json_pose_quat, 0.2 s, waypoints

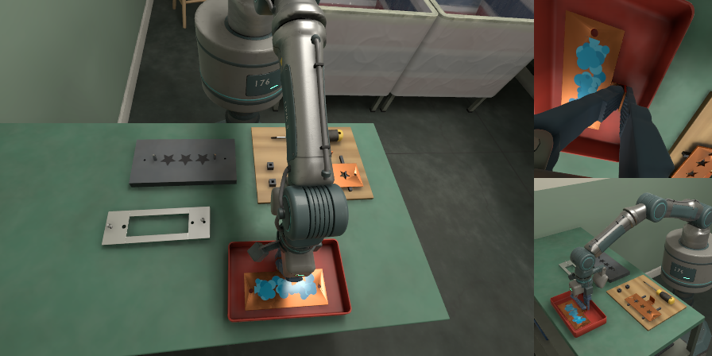R 727 -264 18, 0 0 -100, -91 40 0, 2. Base. Camera 818 -426 604, -41 33 -85, 47 88 11
{"arm": {"position": [0.727, -0.264, 0.018], "rotation": [0.002, 0.546, -0.838, 0.000], "gripper": 0.002}, "base": [0.000, 0.000, 0.000]}

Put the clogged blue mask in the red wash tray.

{"arm": {"position": [0.727, -0.265, 0.018], "rotation": [0.002, 0.546, -0.838, -0.001], "gripper": 0.018}}
